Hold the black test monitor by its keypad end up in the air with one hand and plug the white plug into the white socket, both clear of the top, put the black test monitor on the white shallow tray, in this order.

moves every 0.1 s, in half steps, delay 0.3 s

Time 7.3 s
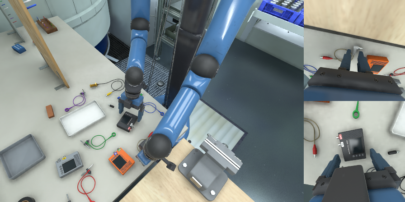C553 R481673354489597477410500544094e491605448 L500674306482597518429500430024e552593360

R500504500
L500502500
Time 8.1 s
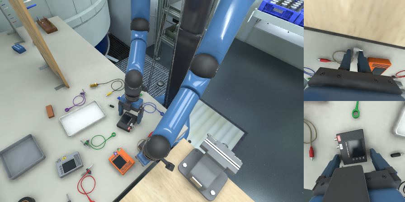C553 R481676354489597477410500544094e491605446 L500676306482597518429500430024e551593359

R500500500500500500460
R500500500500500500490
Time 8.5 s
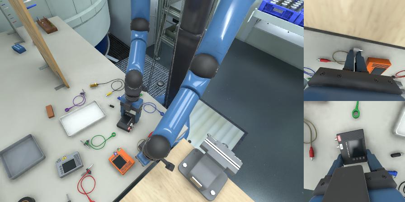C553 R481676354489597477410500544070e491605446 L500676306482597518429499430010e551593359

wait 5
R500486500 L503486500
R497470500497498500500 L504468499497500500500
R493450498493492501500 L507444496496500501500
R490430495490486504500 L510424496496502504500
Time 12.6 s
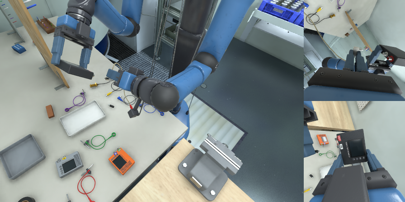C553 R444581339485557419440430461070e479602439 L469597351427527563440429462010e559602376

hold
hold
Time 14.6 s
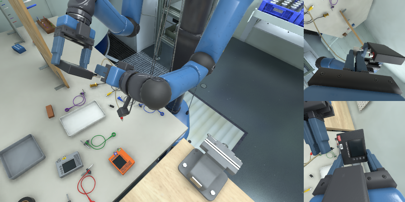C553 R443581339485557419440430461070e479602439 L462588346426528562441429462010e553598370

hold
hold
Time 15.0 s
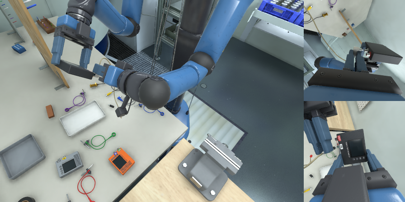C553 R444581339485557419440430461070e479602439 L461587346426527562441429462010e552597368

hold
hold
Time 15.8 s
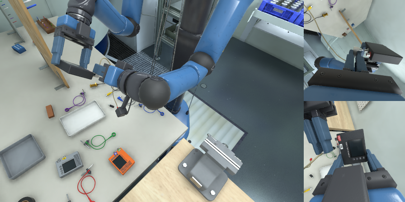C553 R444581339485557419440430461070e479602439 L461587346426527562441429462010e552597369

hold
hold
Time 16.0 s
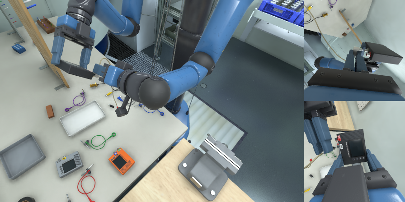C553 R444581339485557419440430461070e479602439 L461587346426527562441429462010e552597369

hold
hold
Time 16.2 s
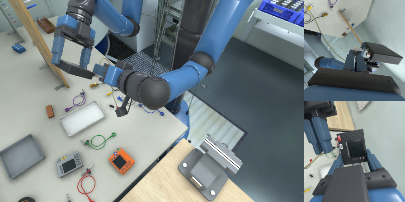C553 R444581339485557419440430461070e479602439 L461587346426527562441429462010e552597369

L500496500
L499496499
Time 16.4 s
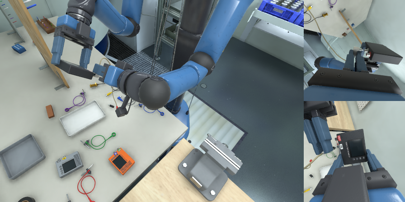C553 R444581339485557419440430461070e479602439 L461587346426527562441429462010e552597369

L497494497
L494492497
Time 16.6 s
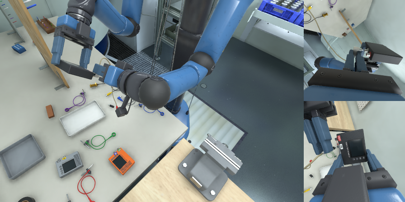C553 R444581339485557419440430461070e479602439 L461587346426527562441429462010e552597369

L494492497
L494492497
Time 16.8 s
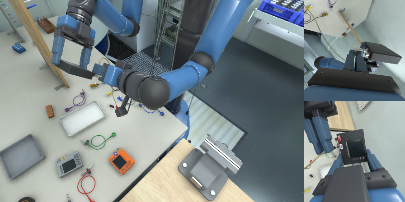C553 R444581339485557419440430461070e479602439 L461586346426527562441429462010e552597368

L494490497
L494492497
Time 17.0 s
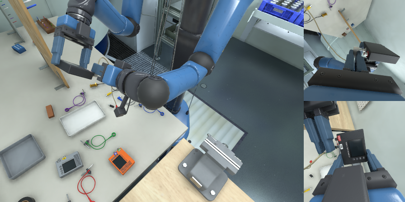C553 R444581339485557419440430461070e478602439 L461586345426527562441429462010e551597368

L496494498
L497496500499498501500
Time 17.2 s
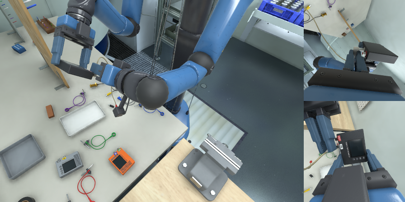C553 R443581339485557419440429462070e478602439 L460585345426528562441429462010e551596367

L501498501
L503500503
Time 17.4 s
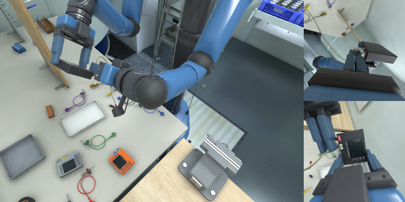C553 R443581339485556419440429462070e478602439 L460584344427528562441429462010e550596366

L501500501
hold
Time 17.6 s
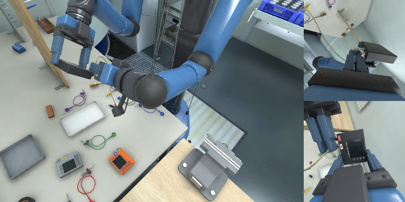C553 R443581339485556419440429462070e478602439 L460584344426528561441429462010e550596366

hold
hold
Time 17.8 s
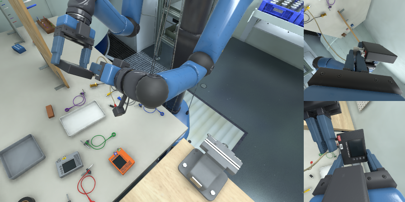C553 R443581339485557419440430462070e478602439 L460585345426528561441429461010e550596367

L500498500500500500510
L500498500500500500506
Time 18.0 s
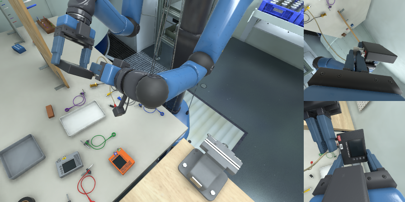C553 R444581339485557419440429462070e479602439 L460585345426528561441429462010e550596367

hold
hold
L501498499
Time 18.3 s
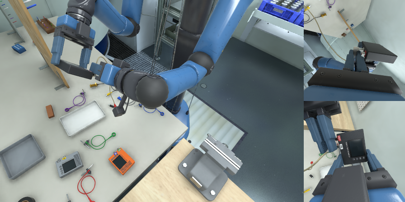C553 R443581339485557419440430462070e479602439 L460585344426528561441429462010e550596367

L504496496
L512494492
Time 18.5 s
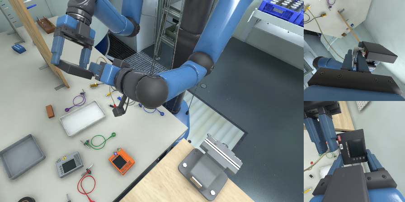C553 R443581339485556419440429462070e479602439 L460585345426528561441429461020e550596367

L518492487
L520498487500500500484
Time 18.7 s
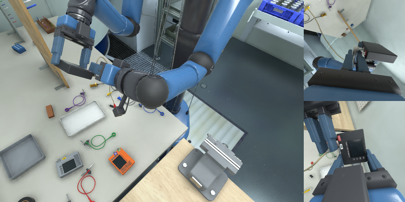C553 R443581339485557419440430462070e479602439 L460585344426528561441429461016e550596367

L518510490
L512520495501498501500
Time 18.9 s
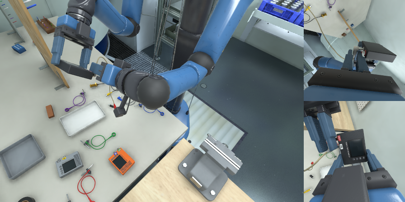C553 R444581339485557419440430462070e479602439 L461584344426528561441429462016e551596366

L503528494501496504500
L495530494503496506500
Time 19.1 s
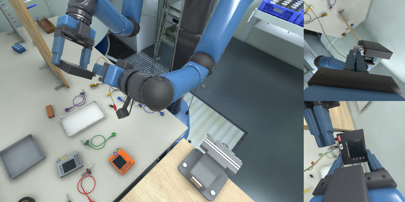C553 R444581339485557419440430461070e479602439 L463584342426528561441429461002e552596366

L489526499
L487518506501498501500
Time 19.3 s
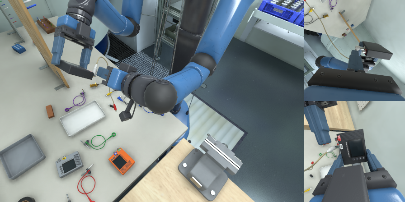C553 R444581339485557419440430461070e479602439 L465586341426527561442429461000e553597366

L484510509
L485500508
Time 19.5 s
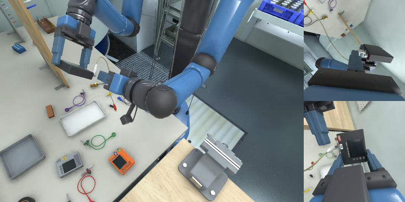C553 R444581339485557419440430461070e479602439 L464589340424525560444428459000e554597367

L489492502
L489490497
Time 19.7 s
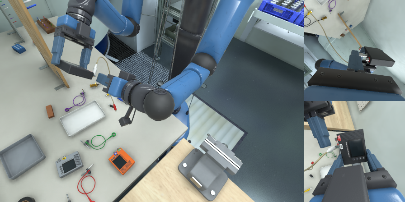C553 R444581339485557419440430461070e479602439 L463592341424524560445428458000e554598368

L490488495
L490486492
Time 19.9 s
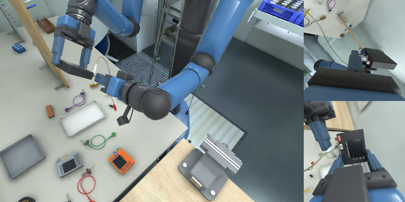C553 R444581339485557419440430461070e479602439 L461592342423524560445428458000e553598368

L488484492
L485482492
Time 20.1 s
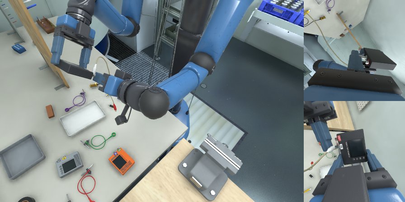C553 R443581339485556419440429462070e478602439 L460591342424524560445428459000e552597368

L483480491
L485480492
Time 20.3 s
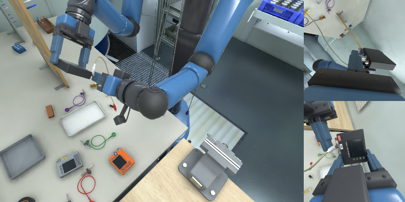C553 R443580339484556418440429463070e478602439 L459590341424525560444428459000e551596367

L488482492
L490486495
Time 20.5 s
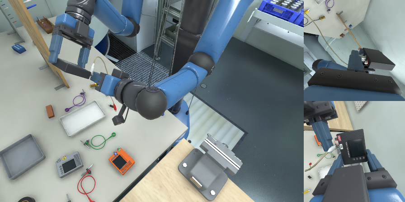C553 R442580339483555418440428464070e478602439 L458590341424525560444428459000e550596366

L497494500
L503502503
